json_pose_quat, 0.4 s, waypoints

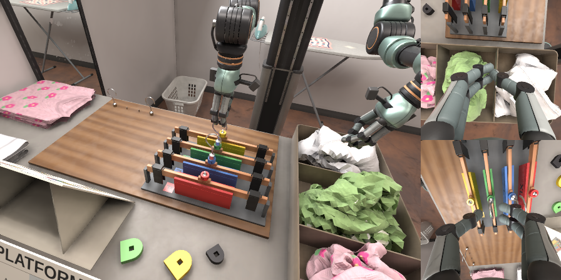R 616 -161 1049, 0 0 -100, 100 -9 0, 28, tips 0 -23 145, 12 22 147, -12 22 146. L 588 181 1046, 1 -42 -91, -100 0 -1, 0, tips 0 6 144, 12 -3 146, -12 -3 146. Base. Camera 1127 -69 1397, -74 -18 -64, -29 96 6
{"right": {"position": [0.616, -0.161, 1.049], "rotation": [0.001, 0.737, 0.676, 0.001], "gripper": 0.028, "thumb": [0.000, -0.023, 0.145], "index": [0.012, 0.022, 0.147], "middle": [-0.012, 0.022, 0.146]}, "left": {"position": [0.588, 0.181, 1.046], "rotation": [0.150, 0.691, -0.690, 0.154], "gripper": 0.000, "thumb": [0.000, 0.006, 0.144], "index": [0.012, -0.003, 0.146], "middle": [-0.012, -0.003, 0.146]}, "base": [0.000, 0.000, 0.000]}

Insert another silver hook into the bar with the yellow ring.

{"right": {"position": [0.613, -0.174, 1.100], "rotation": [-0.001, 0.737, 0.676, 0.001], "thumb": [0.000, -0.022, 0.145], "index": [0.012, 0.021, 0.146], "middle": [-0.012, 0.021, 0.146]}, "left": {"rotation": [0.150, 0.691, -0.690, 0.153], "thumb": [0.000, 0.005, 0.144], "index": [0.012, -0.002, 0.146], "middle": [-0.012, -0.002, 0.146]}}
